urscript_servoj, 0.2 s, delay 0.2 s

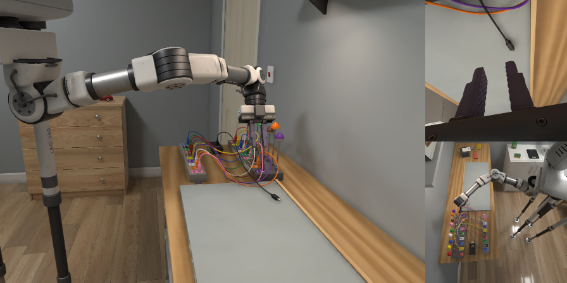R joints -2 106 -107 67 -89 103 -45, 803 254 159, 17 -47 -87, 94 34 0, 24. Torso joints 641. Base. Camera 837 -734 442, -18 95 -28, 98 19 3
servoj([-0.0383, 1.8558, -1.8643, 1.1725, -1.5551, 1.7970, -0.7874])
rq_move(200)
set_torso([0.641])
set_base([0.000, 0.000, 0.0000])

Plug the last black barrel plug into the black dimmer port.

servoj([0.0498, 1.8473, -2.0419, 1.3772, -1.8264, 1.6387, -0.9172])
set_base([0.000, 0.000, 0.0003])
